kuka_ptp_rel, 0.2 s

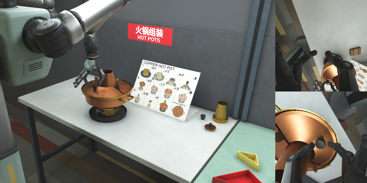R joints 115 8 -125 112 -53 12 43, 439 -20 226, 1 1 -100, -84 54 0, 35, tips 0 -27 145, 23 102 130, 0 26 147, -23 102 130. L joints 134 55 -134 119 -73 17 -51, 461 329 324, 1 0 -100, 96 -29 1, 21, tips 0 20 145, 23 -102 129, 0 -19 146, -23 -103 129. Torso joints 850. Base. Camera -436 -990 748, 73 56 -40, 61 -79 1

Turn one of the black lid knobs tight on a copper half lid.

R: PTP_REL {A1 -0.02, A2 -0.06, A3 0.00, A4 -0.08, A5 -0.01, A6 0.04, A7 -0.01}
R: GRIP(26.3)
R: SET_thumb({thumb_x 0.0, thumb_y 4.3, thumb_z 1.1})
R: SET_middle({middle_x 0.0, middle_y -6.1, middle_z 0.1})
L: PTP_REL {A1 -0.02, A2 0.02, A3 -0.03, A4 -0.07, A5 0.01, A6 0.00, A7 -0.08}
L: GRIP(21.7)
